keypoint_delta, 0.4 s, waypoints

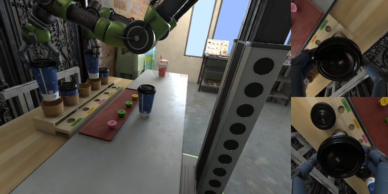R -311 176 917, 0 100 0, 70 0 -72, 83, tips 0 -50 145, 12 50 146, -12 51 146. L -400 175 596, 0 100 0, -94 0 -34, 83, tips 0 49 145, 12 -51 146, -12 -50 146. Base. Camera 438, 3 43 90, 100 -7 0

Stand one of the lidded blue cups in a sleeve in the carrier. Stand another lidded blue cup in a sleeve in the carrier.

R503585503510500489489500510t500523498i500481500m500480499 L500586500513501504486501494t500477498i500519499m500519499 B500500500
